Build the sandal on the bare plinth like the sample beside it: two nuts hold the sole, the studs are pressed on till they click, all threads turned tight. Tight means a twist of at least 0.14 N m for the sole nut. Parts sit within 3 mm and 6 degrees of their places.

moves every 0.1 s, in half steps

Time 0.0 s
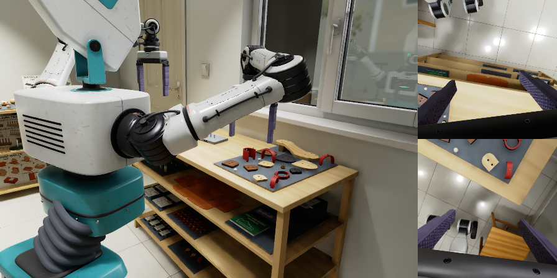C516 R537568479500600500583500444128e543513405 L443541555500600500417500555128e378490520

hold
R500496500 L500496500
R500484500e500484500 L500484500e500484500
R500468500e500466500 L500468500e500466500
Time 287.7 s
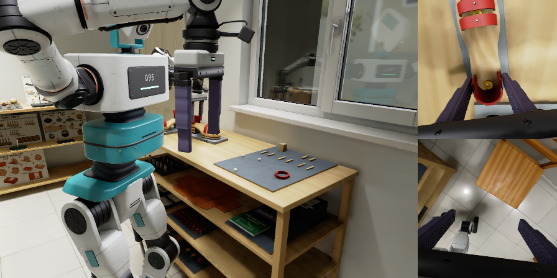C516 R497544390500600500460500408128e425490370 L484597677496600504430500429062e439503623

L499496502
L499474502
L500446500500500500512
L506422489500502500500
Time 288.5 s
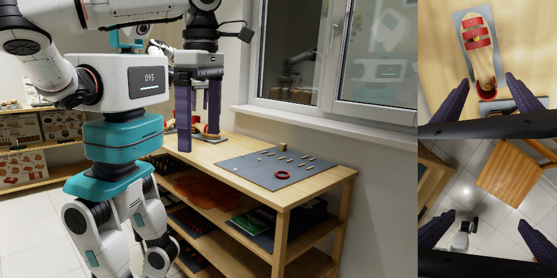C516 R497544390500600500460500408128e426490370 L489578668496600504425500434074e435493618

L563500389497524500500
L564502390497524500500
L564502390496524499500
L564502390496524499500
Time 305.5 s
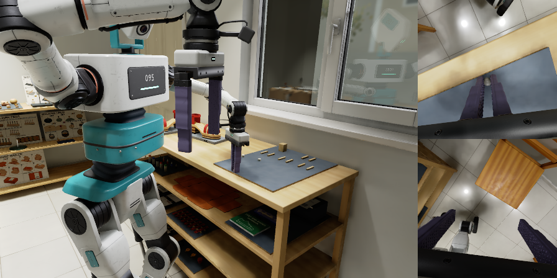C516 R497544390500600500460500408128e426490370 L531618530500600500463500593014e508543601

L500446500
L500418500
L502400501
L502392501
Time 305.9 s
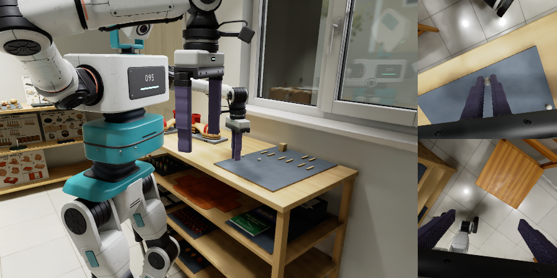C516 R497544390500600500460500408128e426490370 L531602530501600500463500593014e509538602

L498394506502498501500
L494408531502484501500
L491428564499468502500
L488460594499454502500
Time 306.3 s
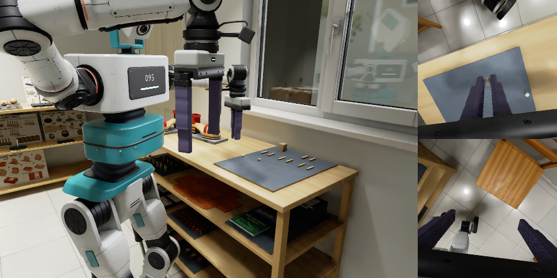C516 R497544389500600500460500408128e426490370 L531583535501600500456500590014e506531607

L483486613502446501500
L482498622502442501500
L482500622500442500500
L482500622500442500500e375438538
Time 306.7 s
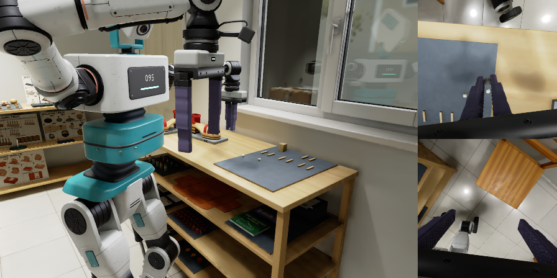C516 R497544390500600500460500408128e426490370 L526580563500600500420500560014e480515622

L483500623502440501500
L484500622500440500500
L482500622502442501500
L483500623503442500500
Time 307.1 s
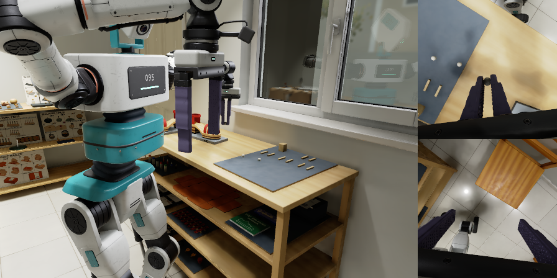C516 R497544390500600500460500408128e426490370 L523580586500600499403500524014e457505625

L483500623502440501500
L483500623502440501500e449488494
L482500622501442498500
L482500622503442500500
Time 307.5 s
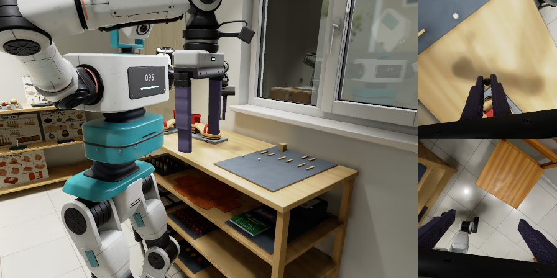C516 R497544390500600500460500408128e425490370 L519580616500600499403500474014e444502623

L484500622502442501500
L485504617502442501500
L486514610503448500500e503508502
L489540580503462500500
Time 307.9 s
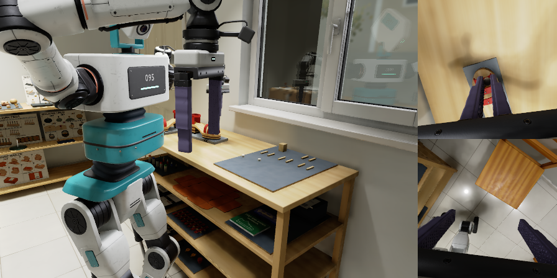C516 R497544390500600500460500408128e425490370 L515581642500600499423499436014e443501623

L496564545503478500500
L499568517
L502556504
L500538500
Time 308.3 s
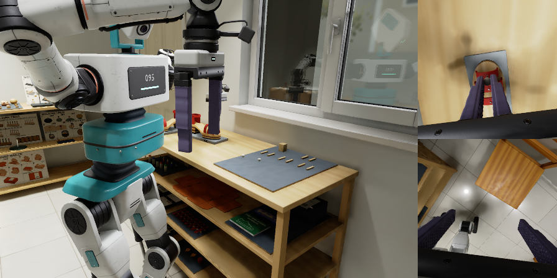C516 R497544390500600500460500408128e425490370 L514595648500600500430500429014e446505624

L500526500500500500500
L501514498
hold
hold
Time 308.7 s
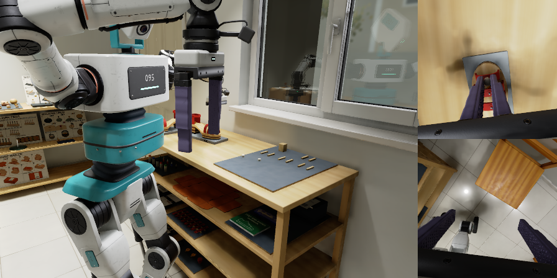C516 R497544390500600500460500408128e425490370 L514598648500600500430500429014e447505625

hold
L500504500
L500510500500498500500
L500512500
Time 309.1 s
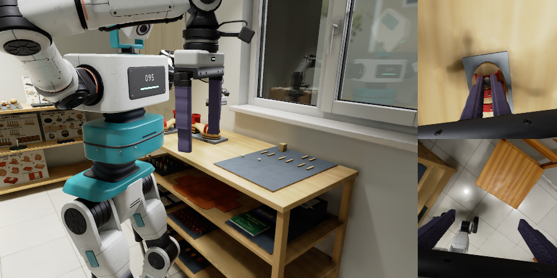C516 R497544390500600500460500408128e426490370 L514599648500600500430500428014e447506625

L500512500
L500512500
L500516500
L500518500
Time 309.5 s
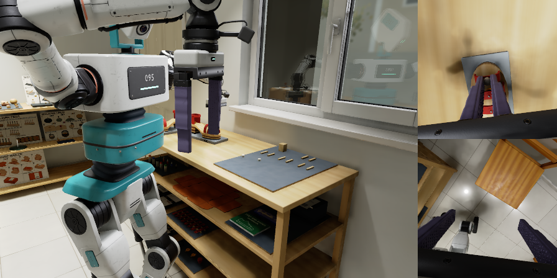C516 R497544390500600500460500408128e426490370 L514601648500600500430500428014e448506625

L500518500e500512503
hold
hold
hold
L501512498
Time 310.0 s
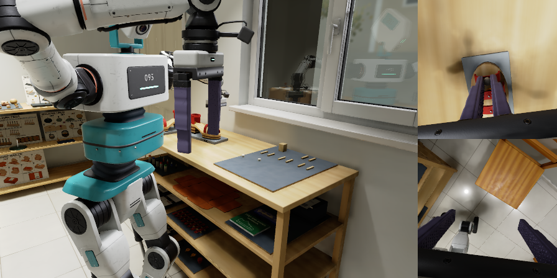C516 R497544389500600500460500408128e425490370 L514601648500600500431500428014e448507625

L500506500
L500500500
L500494500
hold
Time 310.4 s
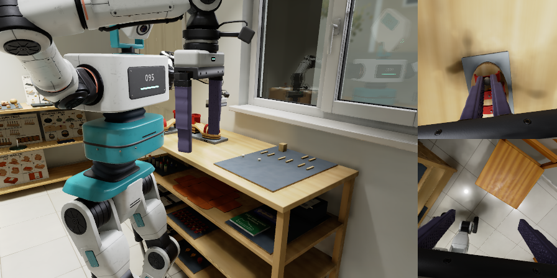C516 R497544390500600500460500408128e425490370 L514601648500600500430500428014e447507625

hold
hold
hold
hold
L500504500
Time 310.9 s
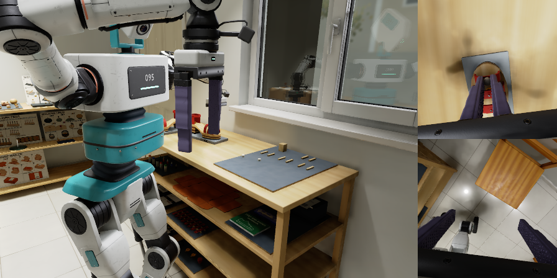C516 R497543390500600500460500408128e426490370 L514600648500600500430500428014e447507625

L500508500500500500510
L501506498500500500508
hold
hold
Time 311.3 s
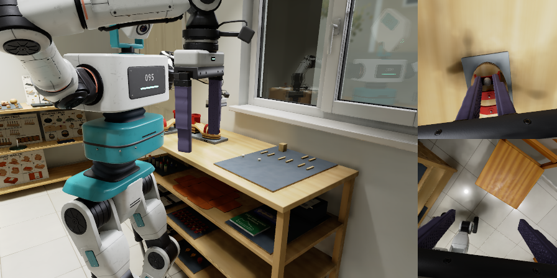C516 R497544390500600500460500408128e425490370 L514601648500600500430500428022e448507625

L500502500
hold
L500496500
L500476500
L500450500
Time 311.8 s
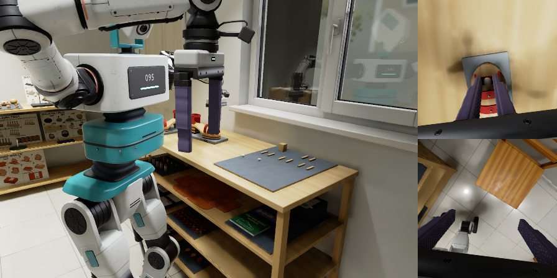C516 R497544390500600500460500408128e425490370 L514599648500600500430500428022e447506625

L502422497500502500500
L508408486498504499507
L525428454500514500500e500488497
L544458420500526500500
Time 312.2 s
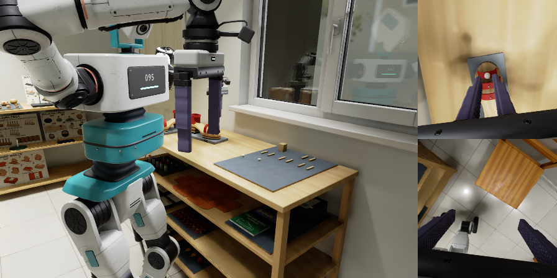C516 R497544390500600500460500408128e426490370 L515584646501600500429501430022e445502624

L559482401500532500500
L561496395499532502500
L560500392499534502500
L560500392500534500500e565524504
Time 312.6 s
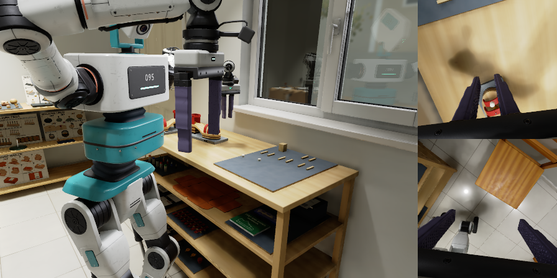C516 R497544390500600500460500408128e426490370 L529580621500600500412500452029e455503624

L560500392498534499500e572532502
L559502394498534499500e578536497
L561502395500534500500
L559500394500534500500
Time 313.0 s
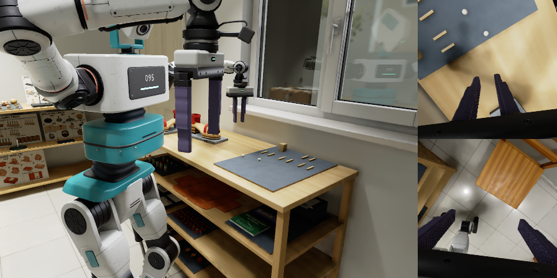C516 R497544390500600500460500408128e426490370 L541580601500600501404500473029e472511624

L562500394498532499500
L561502395498532499500
L561502395500534500500
L557508400500532500500
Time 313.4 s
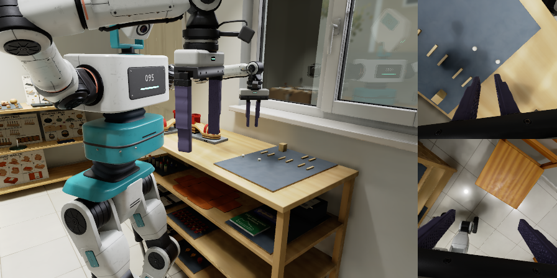C516 R497543390500600500460500408128e426490370 L556580575500600500400500501029e494524616

L543536422500524500500e563538455
L528566451500516500500
L514584478
L502592494
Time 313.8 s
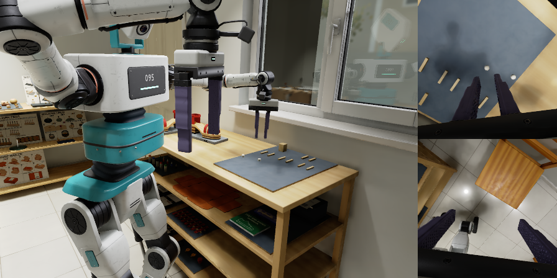C516 R497544390500600500460500408128e425490370 L563590563499600500401499514029e504532608

L500586500
L499574502
L499556502
L499538502
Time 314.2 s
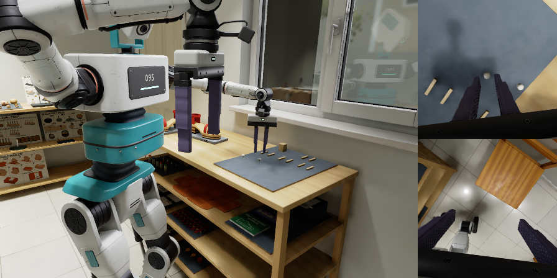C516 R497544390500600500460500408128e425490370 L563609563499600500401499514029e504535608

L500518500
L500506500
hold
hold
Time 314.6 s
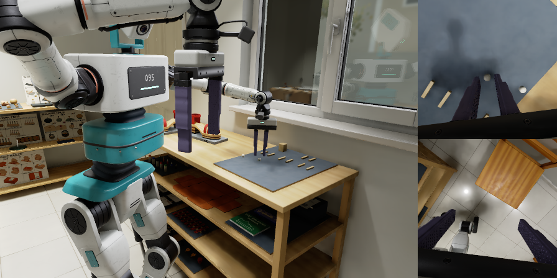C516 R497544390500600500460500408128e426490370 L563611563500600500401500514029e503536608

L502510501
L502522501
L502524501
L500522500
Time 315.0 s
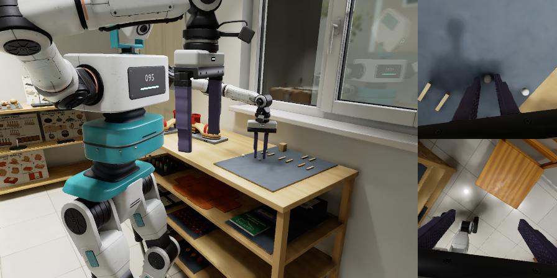C516 R497544390500600500460500408128e425490370 L563615563500600500401500514029e504537608

L500520500
L500516500
L500508500
hold
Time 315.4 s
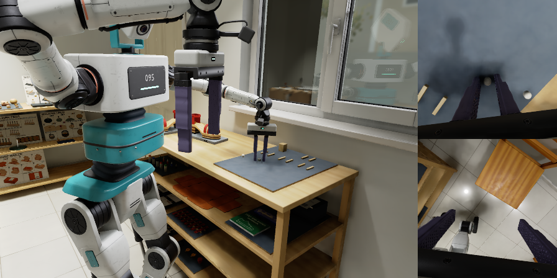C516 R497544390500600500460500408128e425490370 L563618563500600500401500514029e504538607

L500500500
L500500500500500500471
hold
hold
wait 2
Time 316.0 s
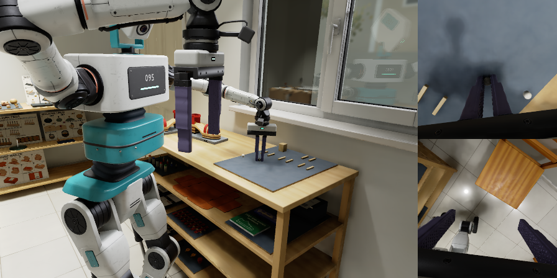C516 R497544390500600500460500408128e426490370 L563618563500600500401500514014e504538607

hold
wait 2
L500476500
L502448501
L502420501
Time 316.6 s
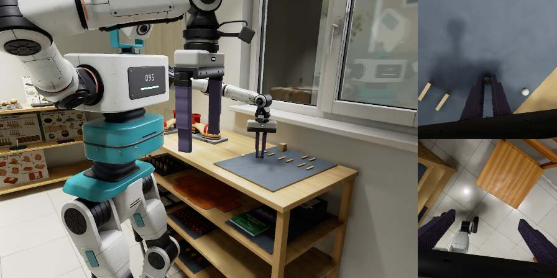C516 R497544390500600500460500408128e426490370 L563613563500600500401500514014e503536608

L498404499
L500394500500500500500
L498396503
L486406525500494500500
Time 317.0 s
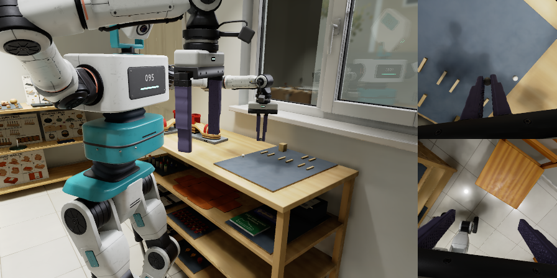C516 R497544390500600500460500408128e426490370 L563591564500600500401501514014e503531609

L471424548500486500500
L455456574499478502500
L445484594500472503500
L439498602500468503500
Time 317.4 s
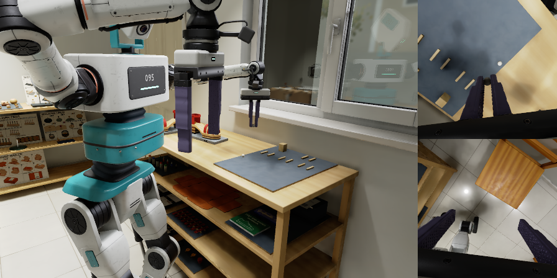C516 R497544390500600500460500408128e426490370 L554580579500600500400500498014e490522618

L438500604500468500500
L438500604500468500500e398442527
L438500604499470502500e407452516
L438500604499470502500e413460508
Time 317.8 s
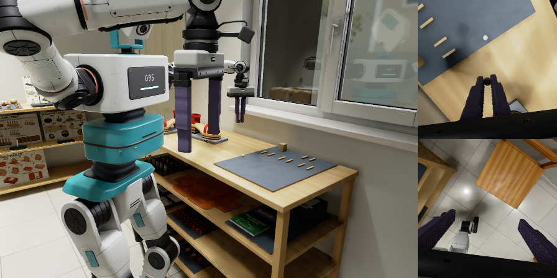C516 R497544390500600500460500408128e425490370 L540580601500600500403500475014e468509624

L438500604502468501500e419466503
L438500604502468501500
L439500605500470500500
L439500605500470500500
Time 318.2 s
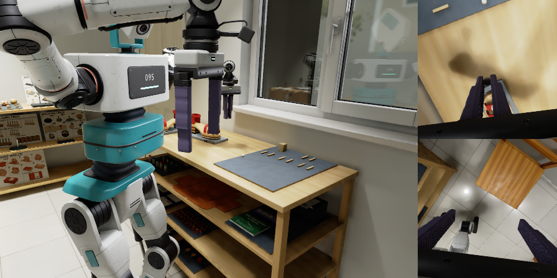C516 R497544390500600500460500408128e425490370 L526580624500600499412500453014e452502624

L438500604502468501500
L439502602502468501500e461498495
L443508597502472501500e470506497
L456530577502478501500
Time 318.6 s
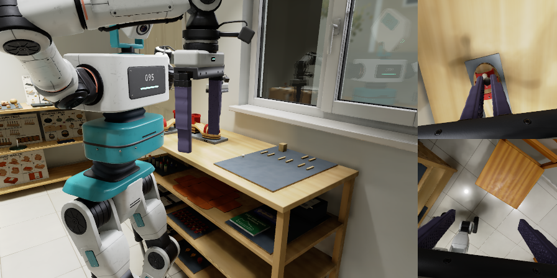C516 R497544390500600500460500408128e425490370 L513581646500600499425499434014e443501623

L471552551502486501500
L486558525502494501500
L497552508
L500538500
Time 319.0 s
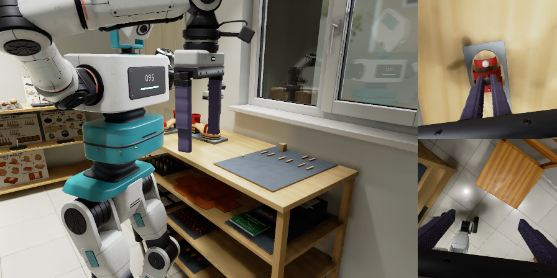C516 R497543390500600500460500408128e425490370 L509592653499600499430499429014e443504624

L498524499
L498512499
L501504498
hold
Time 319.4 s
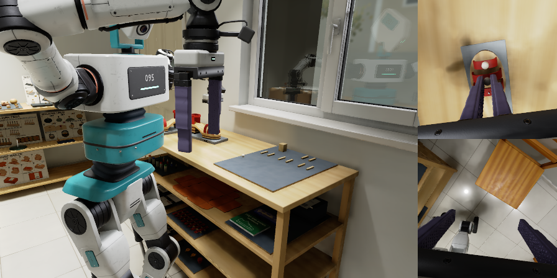C516 R497544390500600500460500408128e426490370 L509596653499600500430499429014e444505624

hold
L500504500500498500500
L500508500
L500512500
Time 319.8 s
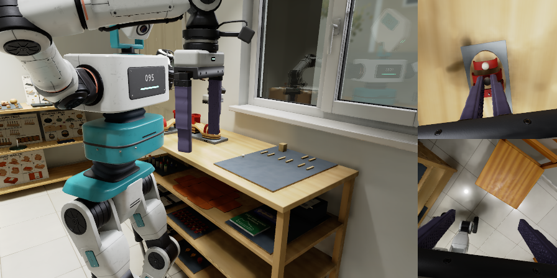C516 R497544390500600500460500408128e426490370 L509596653499600500430499428014e444505624

L500512500
L500512500
L500516500
L502518501
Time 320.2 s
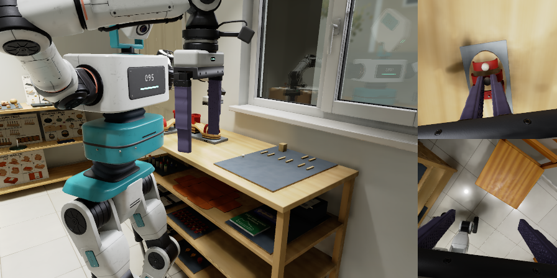C516 R497544390500600500460500408128e426490370 L509598653499600500430499428014e445505624

L500518500
hold
L500518500498500499500
hold
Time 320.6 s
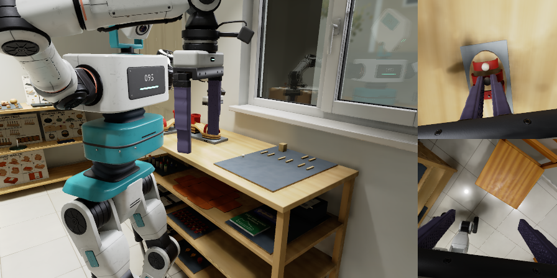C516 R497544389500600500460500408128e426490370 L509599653500600500431500428014e445505624

hold
L500512500
L500506500
L500500500e497502500
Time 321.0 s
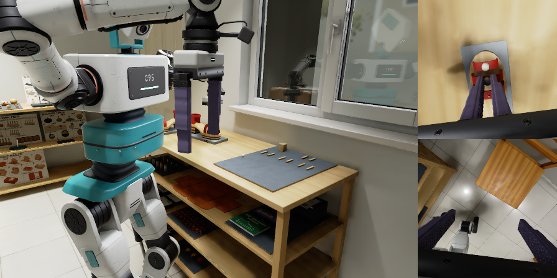C516 R497544389500600500460500408128e426490370 L509598653500600500430500428014e444505624

L500494500e499504502
Le497502500
hold
L500498500
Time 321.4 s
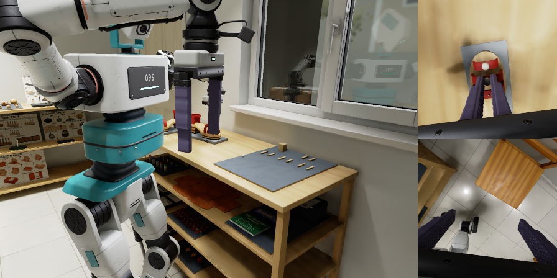C516 R497544390500600500460500408128e426490370 L509598653500600499430500428014e444506624

hold
hold
L501504498
L501508498500500500510
L500508500500500500508
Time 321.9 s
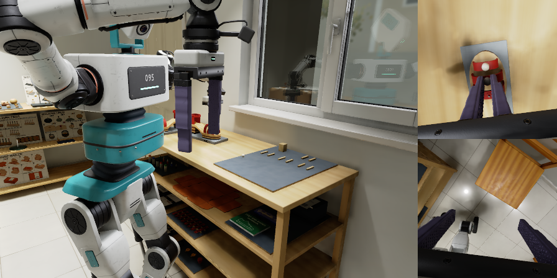C516 R497543390500600500460500408128e426490370 L509598653500600499430500428014e444506624

hold
hold
L500496500
L500474500
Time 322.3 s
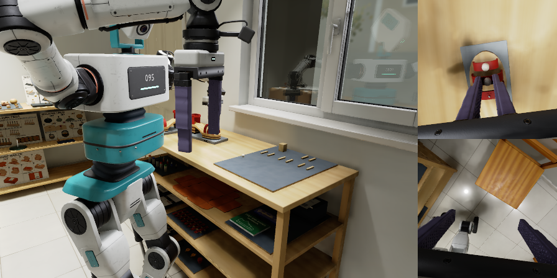C516 R497544390500600500460500408128e425490370 L509598653500600499430500428022e444506624

L501450498500500500507
L505426491500504500500
L511416476500508500500e490478493
L527438442500520500500e498486496
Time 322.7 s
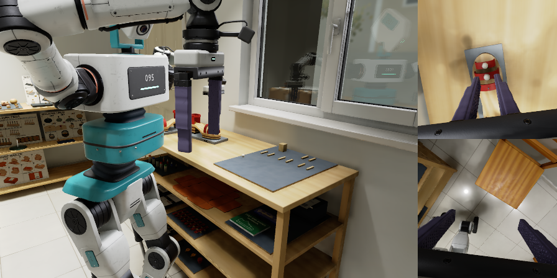C516 R497544390500600500460500408128e426490370 L511582649501600500427500431029e442501623

L541470411500530500500e514494501
L549492394499536502500e525498504
L551500391499538502500e536502505
L551502391500538500500e545510507
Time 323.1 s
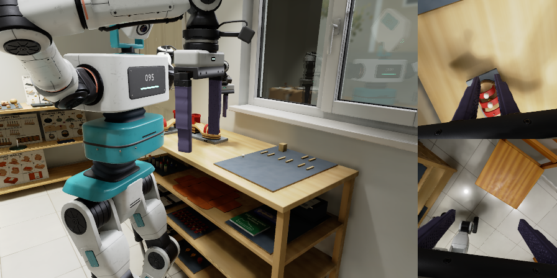C516 R497544390500600500460500408128e426490370 L522580626500600500411500454029e446501623

L551500391500538500500
L551500391498538499500
L550502392497538500500
L550500392498538499500
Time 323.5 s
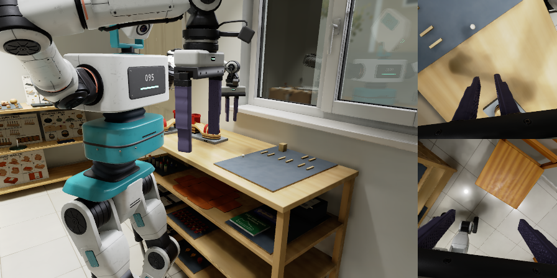C516 R497544390500600500460500408128e426490370 L533580603500600500402500481029e459504625

L550500392500538500500
L550504392500536500500
L547512400500534500500
L536538424498526499500
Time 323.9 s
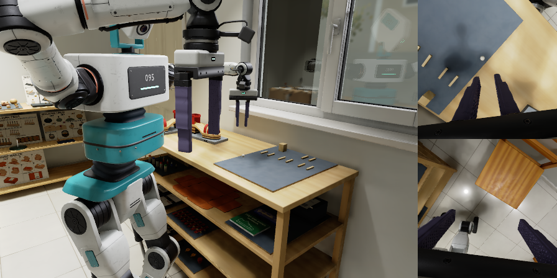C516 R497544390500600500460500408128e426490370 L543582580500600501400500508029e479514622

L521566453498516499500
L509584479
L504590495500502500500
L502584501
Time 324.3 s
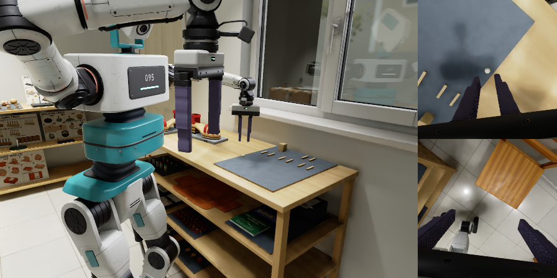C516 R497544390500600500460500408128e426490370 L545600576499600501401499513029e486519620

L499572502498500499500
L498554499
L500536500
L502518501
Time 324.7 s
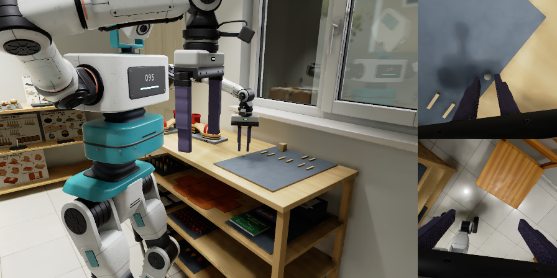C516 R497544390500600500460500408128e425490370 L545611576500600500401500513029e488521619

hold
hold
hold
L500510500
L500522500
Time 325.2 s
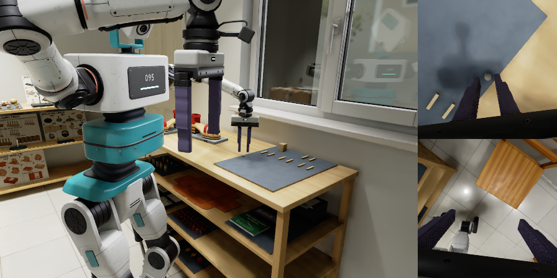C516 R497544390500600500460500408128e425490370 L545612576500600500401500513029e488521619

L500526500
L500522500
L500518500
L499516502
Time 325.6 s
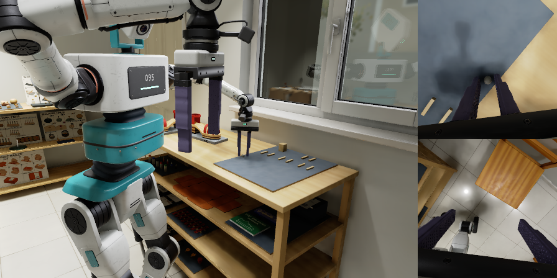C516 R497544390500600500460500408128e425490370 L545617576500600500401500513029e489523619

L500510500
hold
hold
L500500500500500500471
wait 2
